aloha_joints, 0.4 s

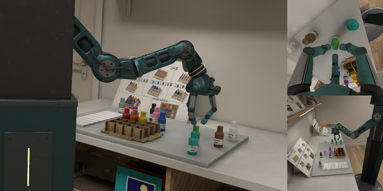R joints 93 37 75 -11 -74 -163, 26 -554 113, 1 0 -100, 36 93 0, 27, tips 0 -22 153, 19 11 152, -19 11 152. Torso joints 735. Base. Camera -1110 10 405, 94 -30 -17, -29 -95 7
[1.632, 0.646, 1.312, -0.198, -1.288, -2.846, 0.18, 0.000, -0.022, 0.153, 0.019, 0.011, 0.152, -0.019, 0.011, 0.152, 0.735, 0.000, 0.000, 0.000]

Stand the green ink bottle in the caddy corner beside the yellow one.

[1.631, 0.625, 1.250, -0.204, -1.209, -2.829, 0.11, 0.000, -0.015, 0.153, 0.015, 0.009, 0.152, -0.014, 0.008, 0.153, 0.735, 0.000, 0.000, 0.000]
